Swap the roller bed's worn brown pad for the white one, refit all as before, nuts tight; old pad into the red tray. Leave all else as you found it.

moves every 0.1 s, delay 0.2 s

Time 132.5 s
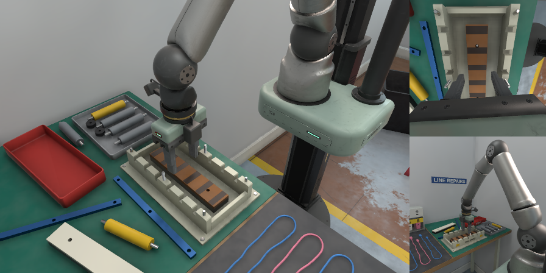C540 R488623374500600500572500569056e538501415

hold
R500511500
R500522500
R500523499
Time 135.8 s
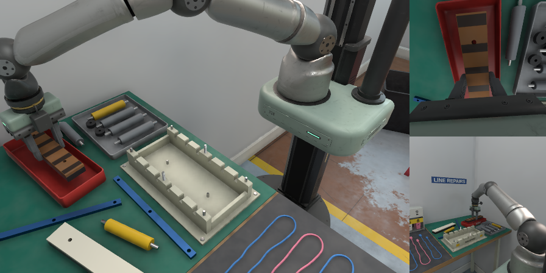C540 R409624386501600500565499576043e491544415

R499511499500499501500
R499521498
R500522499
R500515500
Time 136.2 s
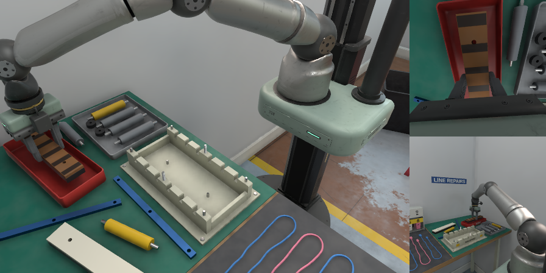C540 R408627386500600500564500576043e491545414

R500508500
R500503500500500500510
R500501500500500500508
hold
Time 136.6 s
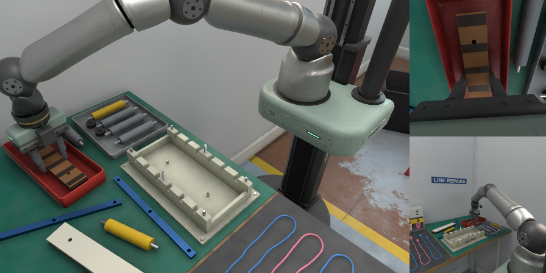C540 R408633386500600500564500576044e490547414

hold
R500498500
R500492500
R500486500
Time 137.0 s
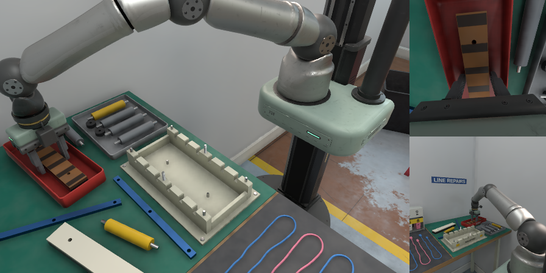C540 R408633386500600500564500576052e490547414

R500482499
R502481497
R509487488500499500500
R516496478500498500504
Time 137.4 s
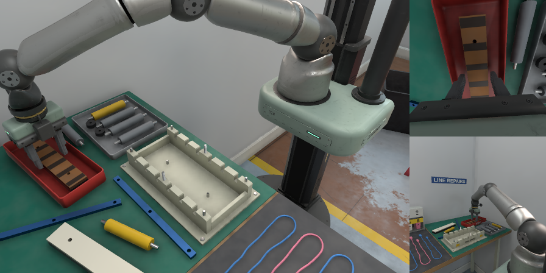C540 R408627386500600500564500577052e491544414

R524500466500498500500
R530500458500497500500
R534500452500496500500
R534500451500497500500
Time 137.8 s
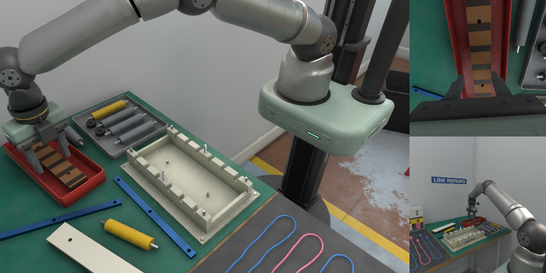C540 R417625374500600500562500578056e497540407

R535500451500497500500
R535500451500496499500
R535500451500496499500
R535500452500497500500
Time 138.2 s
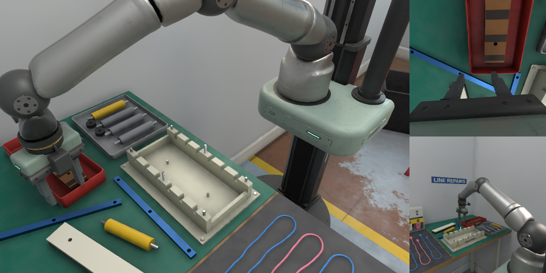C540 R434625349500600500557500582056e505539397

R532500455500497500500
R528500460500497500500
R520500472
R512500483500499500500
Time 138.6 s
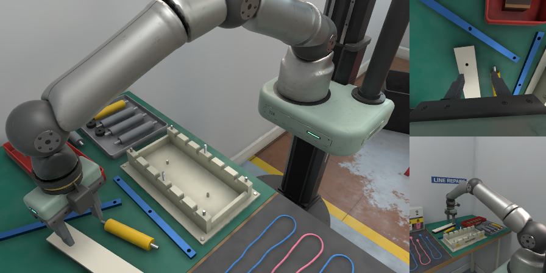C540 R446625331500600500553500585056e512542387

R504500493
hold
hold
R500500500
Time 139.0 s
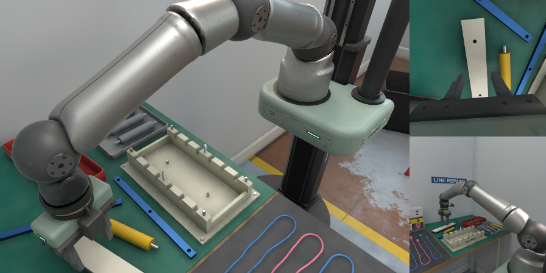C540 R451625324500600500552500585056e514544385

hold
R500506500
R500517500
R500523500
R500520500
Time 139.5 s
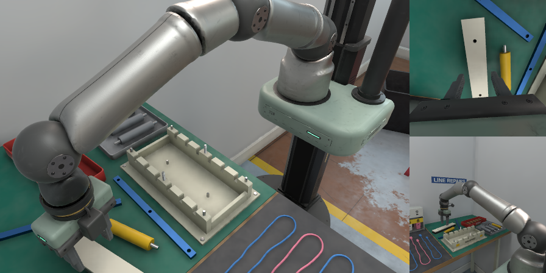C540 R451627324500600500552500585056e513545385

R500513500
hold
R500501500500500500460
R500499500499500500460
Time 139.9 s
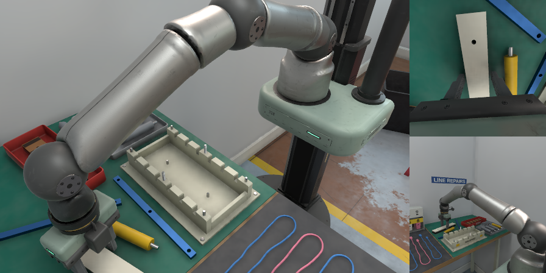C540 R451634324500600500552500585056e512548384

R500500500500500500460
R500500500500500500490
R500498500500499500490
R500496500500500500490
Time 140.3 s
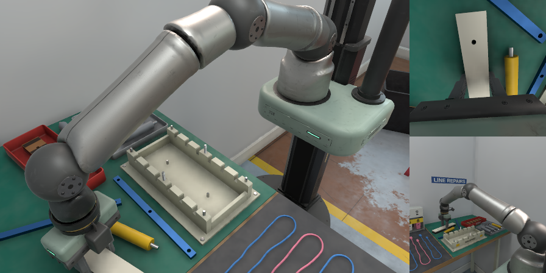C540 R451634324500600500552500585043e512547384

R501491502
R504485505
R509478513500502500500
R517472523500504500500e514456519
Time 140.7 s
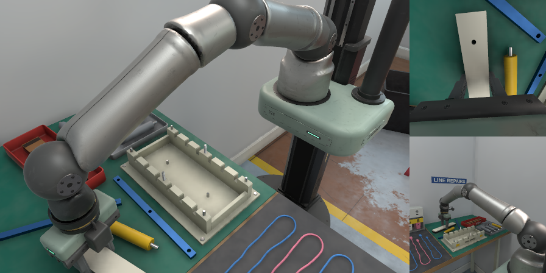C540 R452631325500600500552500585043e513544385

R525470534500505500500
R531471543500506500500
R535475547500507500500
R536481549501507499500
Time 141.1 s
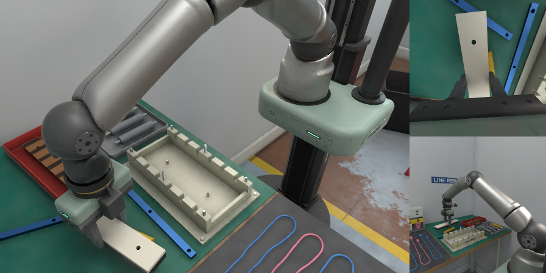C540 R460620337500600500558501582043e523522395

R536488550501508499500
R536494549500508500500
R533500545500506500500
R527508538501505499500
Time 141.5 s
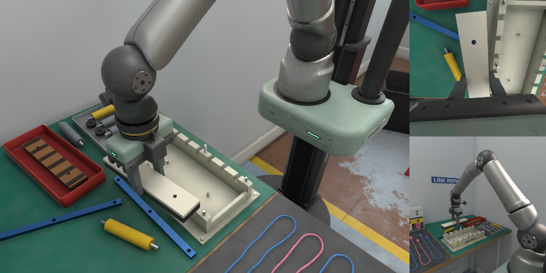C540 R477613358500600499567501574043e536504410

R520519527501504499500
R512531516501503500500
R505533508
R501525503
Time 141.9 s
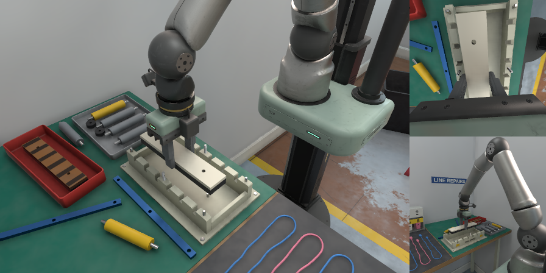C540 R488619373500600500572500570044e540500414

R500513500
R500505499
hold
hold
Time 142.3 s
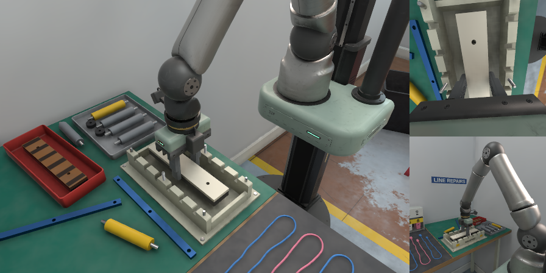C540 R488629374500600500572500569044e537503411

hold
R500500500
R500501499
R500502499
R500503500
R500504500
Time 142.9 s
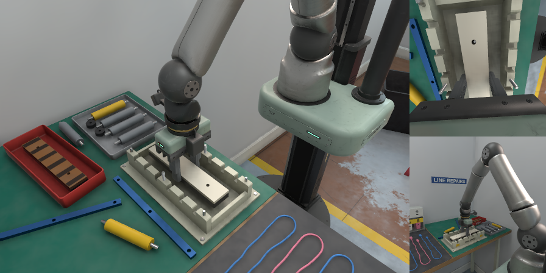C540 R488629374500600500572500569043e537503410

R501504500
R501504500
R500504500
R499504500
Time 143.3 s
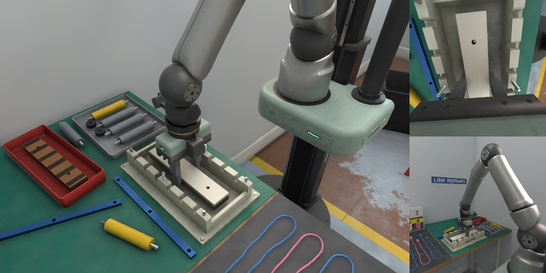C540 R489632374500600500572500569044e536504409

R500504500
hold
hold
hold
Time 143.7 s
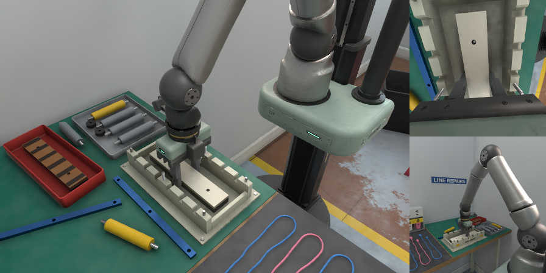C540 R489633374500600500572500569044e535505409

R500500500500500500512
hold
hold
hold
R500496500
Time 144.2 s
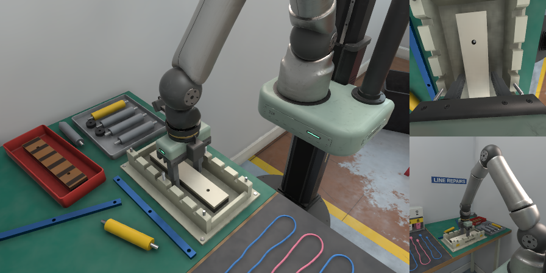C540 R489633374500600500572500569056e535505409

R500489500
R499484501
R498482502500499500500
R493486508500491500474
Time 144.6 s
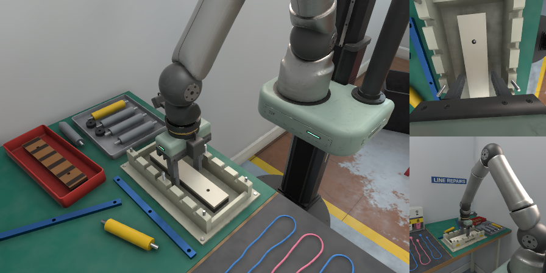C540 R488629374500600500572500569056e537503411

R483493519500478500500
R473499530500466499500
R465500539500456500500
R461500544500450500500
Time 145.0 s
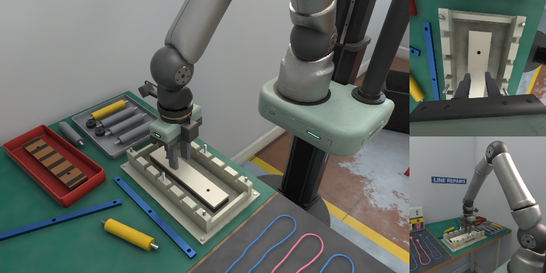C540 R481625382500600500548500588030e534502417

R460500545500448500500
R460501544500449500500
R461500543500451500500
R468500536500459500500
